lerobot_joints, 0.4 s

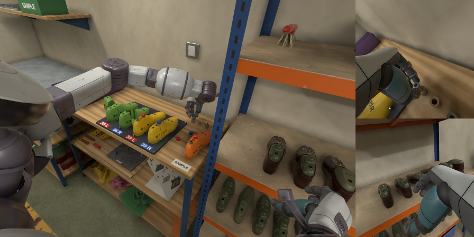R joints 72 80 -36 131 -131 49 -86, 690 -281 1082, 39 58 -72, 91 -38 19, 80, tips 21 8 153, 30 108 155, 6 108 154. L joints 124 39 -103 77 63 -102 124, 869 379 907, -1 4 -100, -5 -100 -4, 9, tips 20 -43 152, 30 -75 155, 6 -70 153. Torso joints 390. Base. Camera 268 -335 1514, 47 68 -57, 84 -54 4
{"right_j1.pos": 72.4, "right_j2.pos": 79.6, "right_j3.pos": -36.0, "right_j4.pos": 131.3, "right_j5.pos": -131.5, "right_j6.pos": 48.5, "right_j7.pos": -86.0, "right_grip.pos": 67, "right_thumb_x.pos": 21.5, "right_thumb_y.pos": 8.1, "right_thumb_z.pos": 153.1, "right_index_x.pos": 29.8, "right_index_y.pos": 107.8, "right_index_z.pos": 154.7, "right_middle_x.pos": 6.0, "right_middle_y.pos": 108.3, "right_middle_z.pos": 154.4, "left_j1.pos": 123.6, "left_j2.pos": 39.3, "left_j3.pos": -103.2, "left_j4.pos": 77.0, "left_j5.pos": 62.6, "left_j6.pos": -102.3, "left_j7.pos": 123.5, "left_grip.pos": 7, "left_thumb_x.pos": 20.0, "left_thumb_y.pos": -43.4, "left_thumb_z.pos": 152.3, "left_index_x.pos": 30.3, "left_index_y.pos": -74.7, "left_index_z.pos": 154.7, "left_middle_x.pos": 5.9, "left_middle_y.pos": -70.4, "left_middle_z.pos": 152.8, "t1.pos": 389.6, "forward.pos": 0.0, "left.pos": 0.0, "turn_left.pos": 0.0}

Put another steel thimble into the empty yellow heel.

{"right_j1.pos": 71.7, "right_j2.pos": 79.5, "right_j3.pos": -35.2, "right_j4.pos": 131.4, "right_j5.pos": -131.5, "right_j6.pos": 48.7, "right_j7.pos": -86.1, "right_grip.pos": 67, "right_thumb_x.pos": 21.8, "right_thumb_y.pos": 8.0, "right_thumb_z.pos": 153.1, "right_index_x.pos": 29.8, "right_index_y.pos": 108.0, "right_index_z.pos": 154.8, "right_middle_x.pos": 6.0, "right_middle_y.pos": 108.4, "right_middle_z.pos": 154.4, "left_j1.pos": 133.1, "left_j2.pos": 41.9, "left_j3.pos": -106.0, "left_j4.pos": 83.6, "left_j5.pos": 68.8, "left_j6.pos": -107.8, "left_j7.pos": 124.9, "left_grip.pos": 0, "left_thumb_x.pos": 23.1, "left_thumb_y.pos": -52.1, "left_thumb_z.pos": 150.2, "left_index_x.pos": 29.8, "left_index_y.pos": -65.8, "left_index_z.pos": 151.7, "left_middle_x.pos": 5.9, "left_middle_y.pos": -70.2, "left_middle_z.pos": 152.7, "t1.pos": 390.0, "forward.pos": 0.0, "left.pos": 0.1, "turn_left.pos": 0.0}
